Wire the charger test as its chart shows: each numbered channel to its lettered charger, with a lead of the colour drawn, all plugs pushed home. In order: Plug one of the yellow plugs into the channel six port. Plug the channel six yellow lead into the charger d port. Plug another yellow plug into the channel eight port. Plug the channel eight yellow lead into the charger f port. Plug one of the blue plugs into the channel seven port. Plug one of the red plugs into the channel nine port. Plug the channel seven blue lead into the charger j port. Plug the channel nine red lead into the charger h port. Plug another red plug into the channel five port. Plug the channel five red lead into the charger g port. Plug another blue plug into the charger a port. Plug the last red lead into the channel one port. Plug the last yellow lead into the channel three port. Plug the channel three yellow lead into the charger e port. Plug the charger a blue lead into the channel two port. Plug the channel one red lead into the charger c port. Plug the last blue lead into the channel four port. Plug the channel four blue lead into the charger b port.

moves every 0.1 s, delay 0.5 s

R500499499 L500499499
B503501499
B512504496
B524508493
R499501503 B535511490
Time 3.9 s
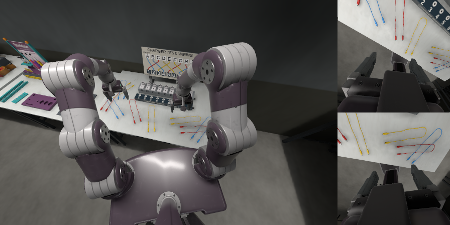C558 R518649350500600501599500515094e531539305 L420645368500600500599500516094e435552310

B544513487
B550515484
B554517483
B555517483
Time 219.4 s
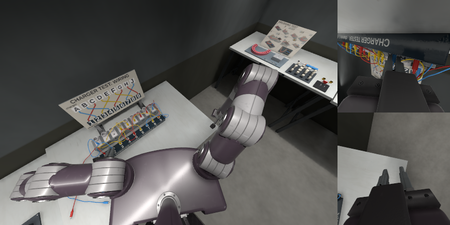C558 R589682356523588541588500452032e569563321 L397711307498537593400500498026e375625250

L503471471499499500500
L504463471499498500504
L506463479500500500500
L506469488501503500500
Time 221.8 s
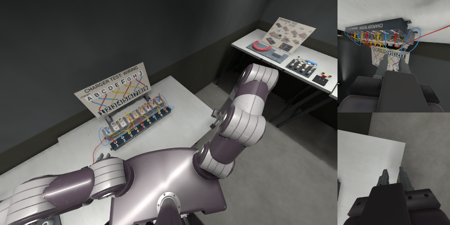C558 R589682356523588541588500452032e568563318 L399690292498537593400500498032e376604226

B484513500
hold
hold
hold
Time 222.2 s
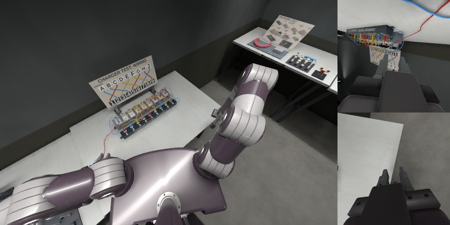C558 R589681357523588541588500452032e569563320 L399690292498537593400501498032e378604228

hold
hold
hold
hold
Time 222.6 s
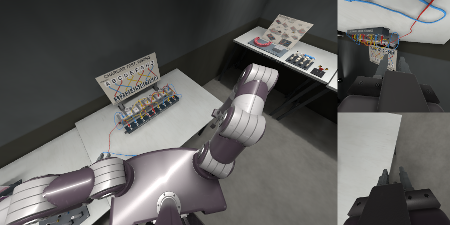C558 R589681357523588541588500452032e570563322 L399690293498537593400501498032e379604231

hold
hold
L499503497492503499500
L497507494484506497500
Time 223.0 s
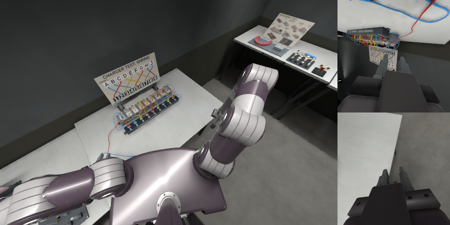C558 R589682356523588541588500452032e569563321 L399690292498537593400500498032e378604229

L497509492479509496500
L498510491476511496500
L498510491474512498500
L497509490473512499500
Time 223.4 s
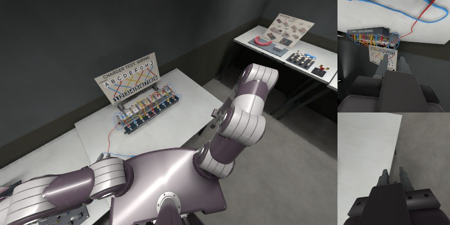C558 R589682356523588541588500452032e569563321 L399691292499539592400501499032e377602231

L497507489473513499500
L496507490474511502500
L493507491477505509500
L491506491481500516500
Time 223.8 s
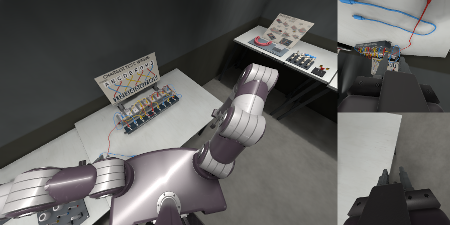C558 R589682356523588541588500452032e569563321 L397695288514567573401508512032e376587245

L492505490483500519500
L493504489483502519500
L494503490483503516500
Re500500501 L495502492485502511500e540502515
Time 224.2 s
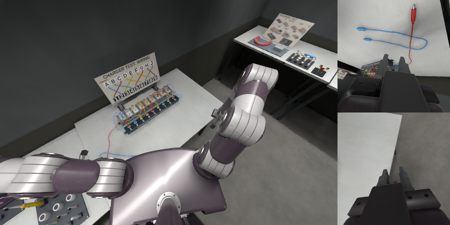C558 R589682356523588541588500452032e569563321 L395699284520590539403512523032e379577263

L496502495488502508500e518503518
Re501500500 L495502495487503508500e502504523
L493503491482501506500
L493505487476498504500
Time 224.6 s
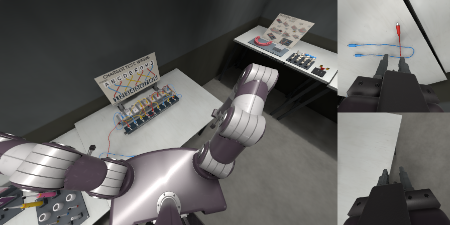C558 R589682356523588541588500452032e569563321 L391701280495599515403491524032e397575272

L495506487476492499500
L498506488480485494500
L499506489483481492500
L499507490484480493500
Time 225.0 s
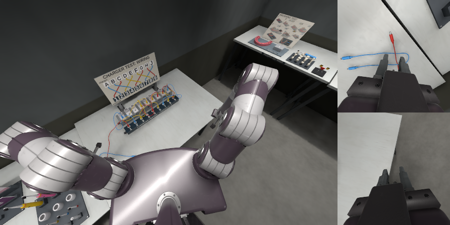C558 R589682356523588541588500452032e569563321 L388703278482598495406485529032e399577283

L500508490481482497500
L500508491476485501500
L501512494479490502500
L501519497488495501500
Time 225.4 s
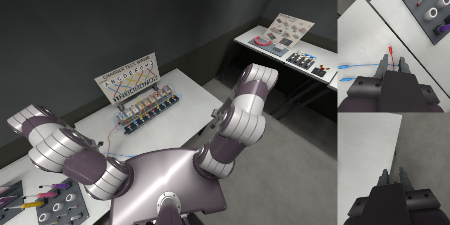C558 R589682356523588541588500452032e569563320 L386705272491592461402497517032e388584297

L501516498495498501500
L501507497
L500501498
hold
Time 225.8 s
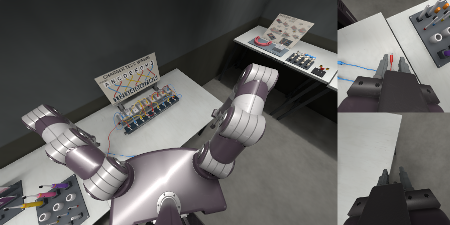C558 R589682356523588541588500452032e569563321 L386709269507576435400502491032e386599305

hold
hold
hold
L499499499
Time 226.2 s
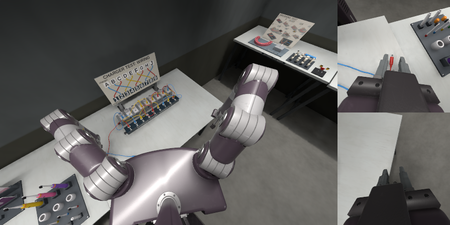C558 R589682356523588541588500452032e570563320 L386715268509571430401500488032e387605305

hold
hold
L501501499500499500500
L502507499500498500500
L503513499500498500500
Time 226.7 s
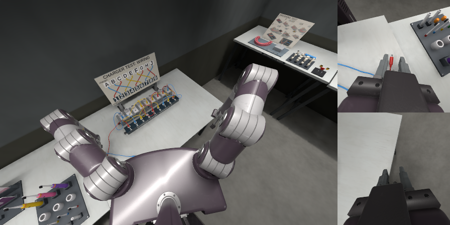C558 R589682356523588541588500452032e569563320 L386715268508571430401500488032e386605305

L503515499
L502515499500499500500
L501511499
L501505499
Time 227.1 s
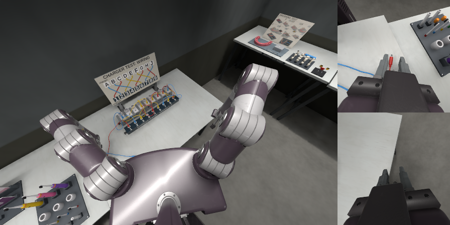C558 R589682356523588541588500452032e569563321 L386715268509571430401500487032e386606305

L501501500
hold
L500500499
L500500499500500500468
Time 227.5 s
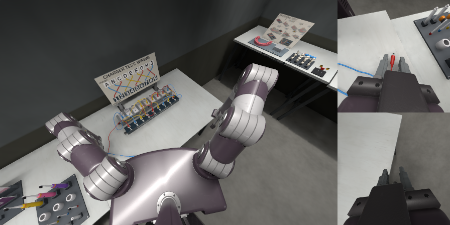C558 R589682356523588541588500452032e569563320 L387722268511570430401500485032e386613305

hold
hold
hold
hold
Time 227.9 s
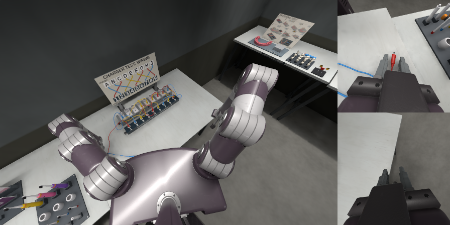C558 R589682356523588541588500452032e569563321 L387723268511570430401500485032e386614305

hold
hold
L501480500501500502500
L501461503502500504500
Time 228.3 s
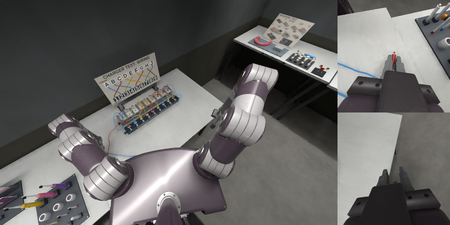C558 R589682356523588541588500452032e569563321 L387723268511570430401500485011e386614305

L505452516504503509500
L509450529507506515500
L512452539511508519500
L515457546514508520500
L517464550517507518500
L517471554520506517500
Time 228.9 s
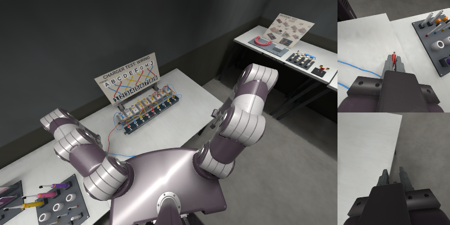C558 R589682356523588541588500452032e570563321 L388710272503574433401493487011e390598308

L518480558524504515500
L521488561526503513500
L523494563528501510500
L523498565530499507500
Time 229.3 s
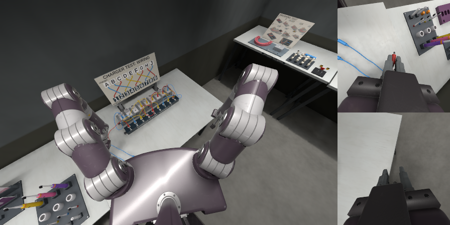C558 R589682356523588541588500452032e569563320 L393691292472583451406466495011e412574316

L524499566531497504500
L525499566531496501500
L526500566531495498500
L527501565530495496500
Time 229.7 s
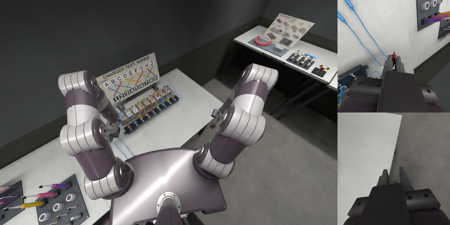C558 R589682356523588541588500452032e569563320 L402685319453587485415451482011e433566317

L527503565528495495500e517520508
L527505564526495494500
L525511561523496493500
L522516554519497493500
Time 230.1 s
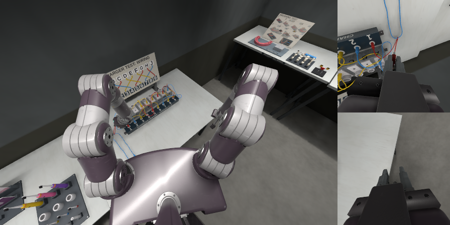C558 R589682356523588541588500452032e569563320 L413685348450584521419462456011e444570317

L513521535513499495500
L504523516507500497500
L500514505
L499504500
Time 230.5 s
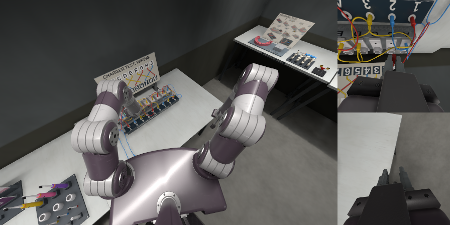C558 R588682356523588541588500452032e569563320 L425688376453575547421489439011e451581322

hold
hold
L500504499
L500508499
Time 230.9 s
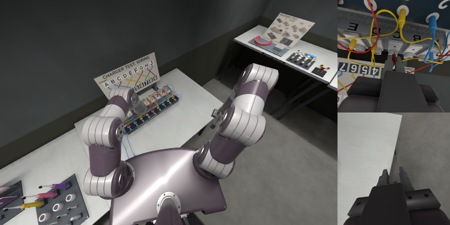C558 R589682356523588541588500452032e569563320 L428697386456571555422500437011e453593325

L500508499
L500506499
L499506498
L499508498
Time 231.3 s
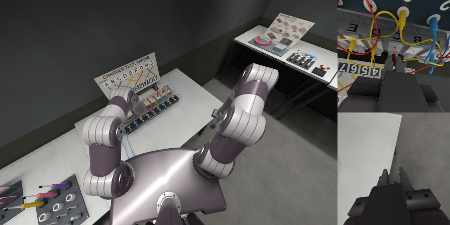C558 R589682356523588541588500452032e569563320 L428698386456571555422500437011e452594325

L499510497
L499511497
L499512497
L499510497
